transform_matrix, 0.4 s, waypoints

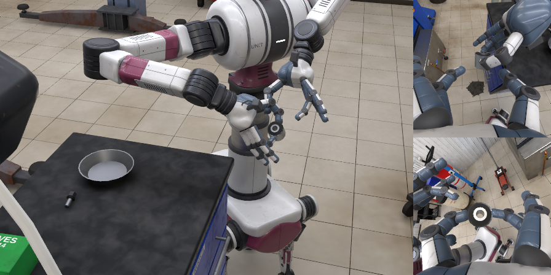R 516 -253 154, 40 74 -55, 50 -67 -54, 35, tips 0 -31 129, 23 78 145, 0 22 132, -23 78 145. L 479 -209 185, 48 -65 -59, -82 -57 -4, 64, tips 0 42 145, 23 -103 129, 0 -40 147, -23 -103 129. Camera 1372 -939 824, -74 41 -54, 49 87 0
right matrix: 0.769 0.500 0.398 0.516 0.058 -0.675 0.736 -0.253 0.637 -0.543 -0.548 0.154; gripper: 0.035; thumb: 0.000 -0.031 0.129; index: 0.023 0.078 0.145; middle: 0.000 0.022 0.132; ring: -0.023 0.078 0.145
left matrix: 0.307 -0.823 0.479 0.479 -0.502 -0.567 -0.653 -0.209 0.809 -0.040 -0.587 0.185; gripper: 0.064; thumb: 0.000 0.042 0.145; index: 0.023 -0.103 0.129; middle: 0.000 -0.040 0.147; ring: -0.023 -0.103 0.129

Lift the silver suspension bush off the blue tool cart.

right matrix: 0.769 0.499 0.398 0.516 0.057 -0.675 0.736 -0.253 0.636 -0.544 -0.547 0.154; gripper: 0.019; thumb: 0.000 -0.022 0.126; index: 0.023 0.077 0.146; middle: 0.000 0.007 0.125
left matrix: 0.306 -0.823 0.479 0.489 -0.510 -0.567 -0.647 -0.225 0.804 -0.046 -0.593 0.174; gripper: 0.055; thumb: 0.000 0.037 0.145; index: 0.023 -0.102 0.130; middle: 0.000 -0.033 0.146; ring: -0.023 -0.102 0.130
